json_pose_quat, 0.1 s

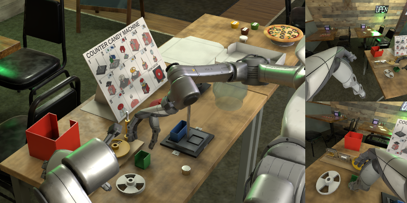R 611 -31 106, 1 42 -91, 100 -2 0, 61, tips 12 12 134, 25 89 135, 7 90 135, -11 90 131. L 443 449 392, 8 -54 -84, -99 -14 0, 104, tips 9 10 133, 25 -112 135, 6 -113 135, -11 -113 131. Base. Camera -109 1046 1092, 45 -71 -54, -85 -53 0
{"right": {"position": [0.611, -0.031, 0.106], "rotation": [0.152, -0.699, -0.682, -0.155], "gripper": 0.061, "thumb": [0.012, 0.012, 0.134], "index": [0.025, 0.089, 0.135], "middle": [0.007, 0.090, 0.135], "ring": [-0.011, 0.090, 0.131]}, "left": {"position": [0.443, 0.449, 0.392], "rotation": [0.186, 0.723, -0.629, 0.215], "gripper": 0.104, "thumb": [0.009, 0.010, 0.133], "index": [0.025, -0.112, 0.135], "middle": [0.006, -0.113, 0.135], "ring": [-0.011, -0.113, 0.131]}, "base": [0.000, 0.000, 0.000]}

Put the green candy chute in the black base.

{"right": {"position": [0.611, -0.031, 0.103]}}
